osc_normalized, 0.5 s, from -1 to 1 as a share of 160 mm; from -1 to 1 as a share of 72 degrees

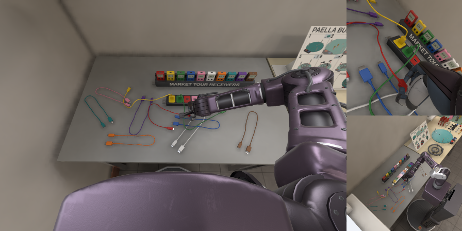R 424 -90 822, -18 -3 -98, 97 13 -18, 6, tips 15 25 90, 15 50 92, 6 37 57, -8 34 51, -18 33 46. Base. Head 0 63. Camera 114 -2 1432, 45 0 -89, 0 -100 0

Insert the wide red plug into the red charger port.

[-0.003, -0.001, 0.191, 0.000, 0.000, 0.000, 1.00, 0.000, 0.000, 0.000, 0.000, 0.000, 0.000, 0.000, 0.007, -0.019, 0.001, 0.005, -0.024, -0.003, 0.007, -0.011, 0.000, 0.000, 0.000, 0.000, 0.000]
